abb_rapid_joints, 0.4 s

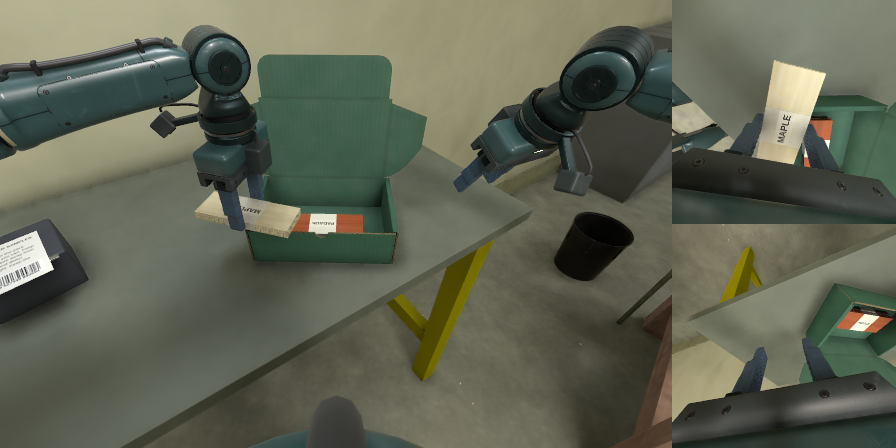R joints 102 56 -95 104 87 -68 26, 535 -219 152, 41 21 -89, -42 91 1, 50. L joints 96 32 -89 89 96 -96 -48, 495 136 123, -2 1 -100, 96 -27 -2, 55. Torso joints 361. Base. Head 0 42. Camera 113 0 436, 74 0 -67, 0 -100 0
T_ROB_R: MoveAbsJ [102.3,55.7,-94.6,104.5,87.2,-68.3,25.8], vmax, fine, tool0;
T_ROB_R: g_MoveTo 49.7;
T_ROB_L: MoveAbsJ [96.1,31.7,-88.7,89.1,95.7,-95.7,-48.2], vmax, fine, tool0;
T_ROB_L: g_MoveTo 55.0;
Set_torso [360.8];
Set_base [0.0,0.0,0.0];
Set_head [0.1,41.9];

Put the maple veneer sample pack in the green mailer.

T_ROB_R: MoveAbsJ [102.3,55.7,-94.6,104.5,87.3,-68.3,25.7], vmax, fine, tool0;
T_ROB_L: MoveAbsJ [94.6,10.6,-89.0,62.1,93.2,-94.7,-40.6], vmax, fine, tool0;
T_ROB_L: g_MoveTo 49.0;
Set_base [0.1,0.0,0.0];
